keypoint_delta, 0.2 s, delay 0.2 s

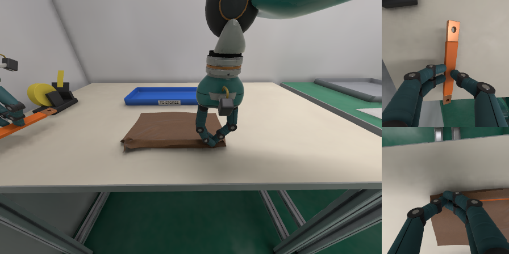R 55 197 241, 0 100 0, -100 0 2, 0, tips 0 -4 146, 12 4 146, -12 5 147. L -448 165 272, -2 100 0, 99 2 -13, 7, tips 0 18 144, 12 -6 144, -12 -6 144. Base. Head 0 34. Camera 226, 0 56 83, 100 0 0

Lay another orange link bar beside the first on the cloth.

R500500500t500522487i500484492m500481490 L565499489493500506507501492t500488495i500507497m500507497 B500500500
